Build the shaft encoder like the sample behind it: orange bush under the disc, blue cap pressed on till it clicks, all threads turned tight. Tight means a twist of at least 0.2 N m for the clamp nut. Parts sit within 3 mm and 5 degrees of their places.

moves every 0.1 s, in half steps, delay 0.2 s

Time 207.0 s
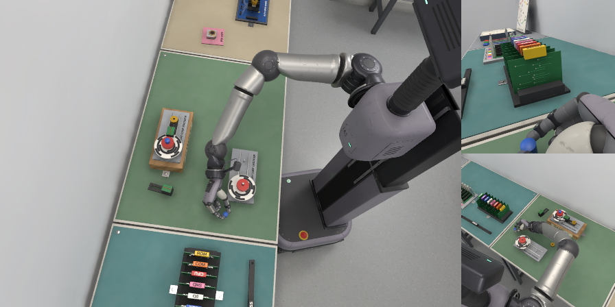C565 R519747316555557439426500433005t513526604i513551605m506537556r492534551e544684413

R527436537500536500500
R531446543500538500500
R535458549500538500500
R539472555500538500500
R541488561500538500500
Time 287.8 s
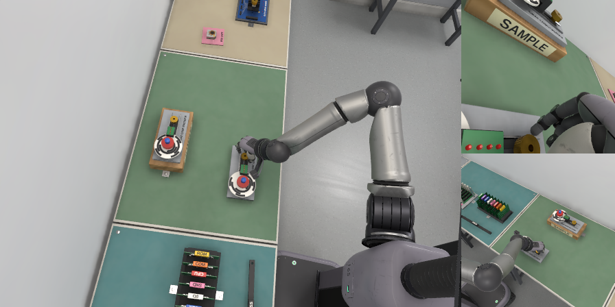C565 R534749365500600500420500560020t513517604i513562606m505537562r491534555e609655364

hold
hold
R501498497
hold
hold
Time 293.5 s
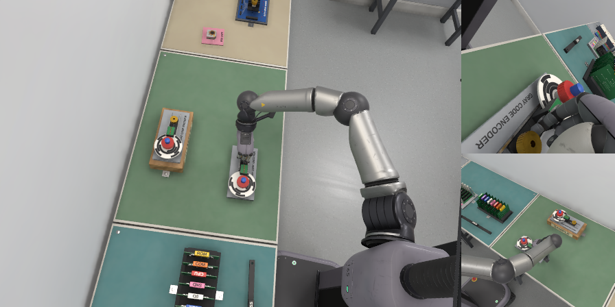C565 R535749366500600501519501402020t513517605i512562605m506536561r491534554e589674366

R501498497497350499500
R499498498499350498500
R499498498499350498500
R500496500500350500500
R500496500500350500500
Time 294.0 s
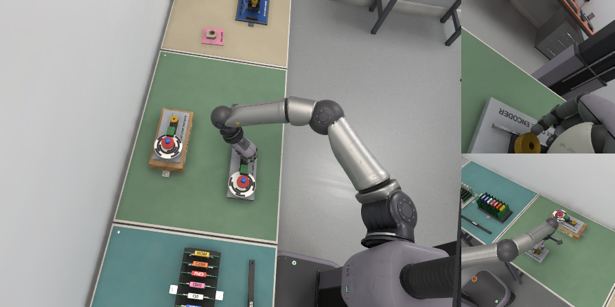C565 R535749366500600500594500466020t513517605i512562605m505536562r491534556e576672358

R502496499500350500500e521454498
R499496498500350500500
R499498498502350499500
R499498496502350499500
R500498496500350500500
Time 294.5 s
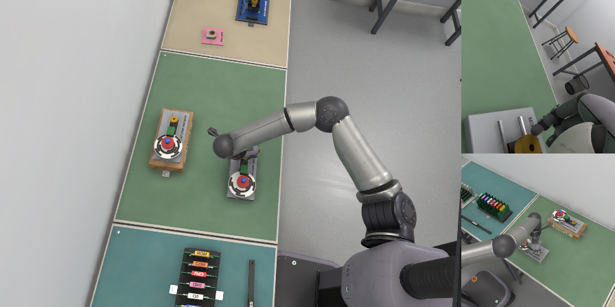C565 R535749366500600500578500563020t513517605i512562605m506536562r491534556e580664358

R500498496500350500500
R500498494500362500500
R499498492500378500500
R499498492502410499500e578518526
hold
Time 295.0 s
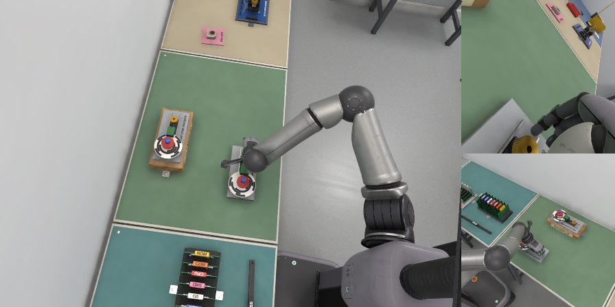C565 R535749366500600499489501599020t513517605i512562605m506536562r491534556e598661365

hold
R499500498500492500500
R497498499
hold
hold
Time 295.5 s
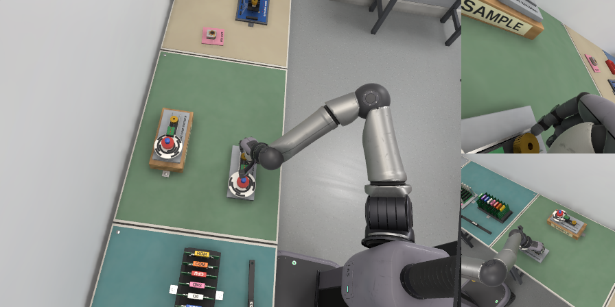C565 R535748366500600500459500591020t513517605i512562605m506536562r491534556e604663367

hold
hold
hold
R502498499
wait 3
Rt500505500i500494500
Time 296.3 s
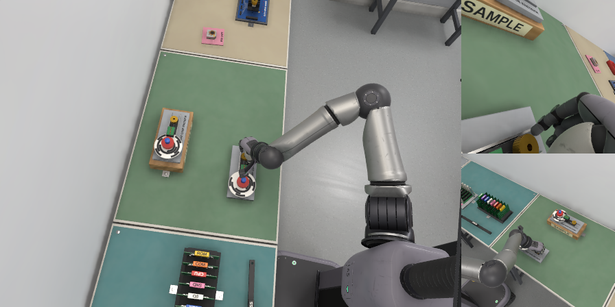C565 R535748366500600500459500591020t513517605i512562605m505536562r491534556e604663367

R502500499500502500500
Rt499505500i500494500
R502498499500506500500t499500500i501494500
R501498497500518500500t499501500i500497500
R499498498500536500500t501506499i501495499r500500499
R499498498500568500500t501511497i501491497m500500498r500500497
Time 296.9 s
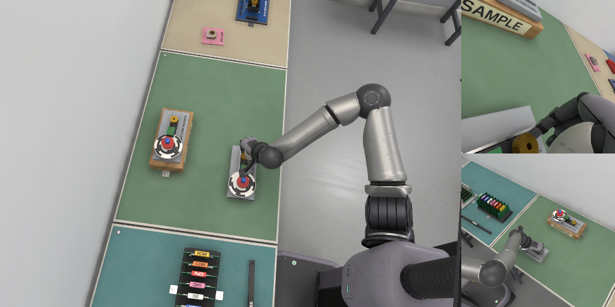C565 R535748366500600500461500592014t513519605i513555606m506536562r491534556e604663367

R499498498502598499500m500500497
R499498498502618499500t502512498i501491498
R499498496502628499500t503510498i501493498m500500497r500500498
R500498496500632500500t504511498r500500498
R500498496500632500500m500500497r500500498
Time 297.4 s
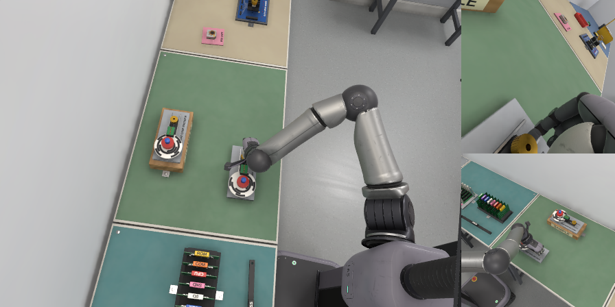C565 R535748366500600500515500599012t511520605i513553605m506536559r491534553e588661362

R501498497500634500500r500500498
R499498498502634499500t504511498m500500497r500501498
R499498498502634499500
R499498498500634500500t504511498i501492498m500500498r500501498
R499498498500634500500
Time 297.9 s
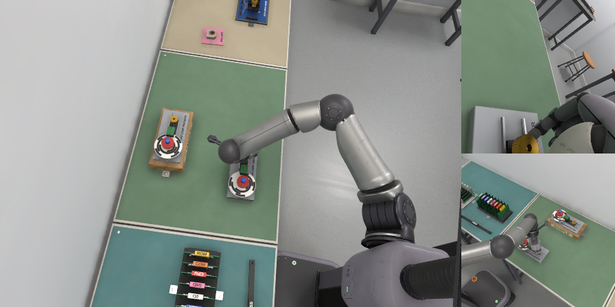C565 R535748366500600500587500549012t511521605i513554605m506536555r491534549e577666357

R500498500500634500500
R500498500500634500500m500501499r500501499
R502498499500634500500
R502498499500634500500
R500498500500632500500
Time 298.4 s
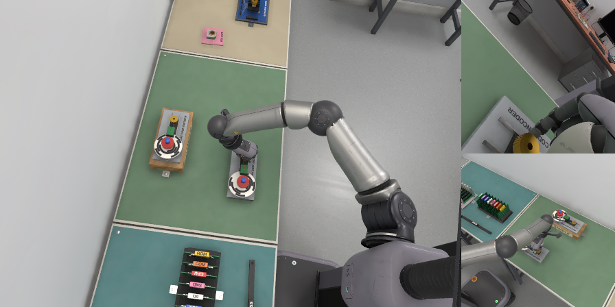C565 R535749365500600500592500461012t512522605i513555606m506537553r491536547e577673359

R500498500500622500500
R500498500500606500500
R500498500500572500500t506510498
hold
hold
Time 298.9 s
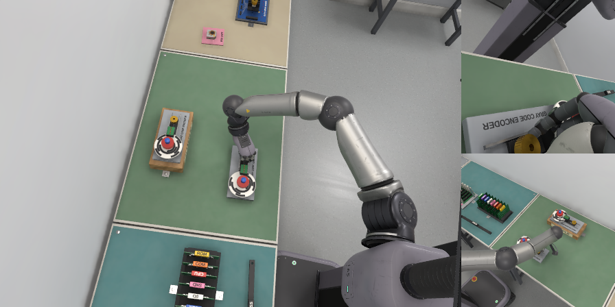C565 R536749366501600500534500406011t513523605i513555606m506537553r491536547e588674365

Rt499506498
R495498498501502502500
hold
hold
R493498498501482502500t499505499i500493498
